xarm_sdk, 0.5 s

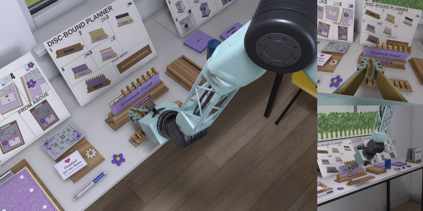R 1026 284 112, 81 -3 -59, -3 -100 0, 4. Camera 374 698 1186, 46 -37 -80, -69 -72 -6
arm.set_servo_cartesian([1026.4, 283.9, 111.9, 179.6, -54.0, -1.4])
arm.set_gripper_position(18)

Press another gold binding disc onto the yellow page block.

arm.set_servo_cartesian([1098.4, 281.4, 166.3, 179.9, -55.5, -1.4])
arm.set_gripper_position(0)
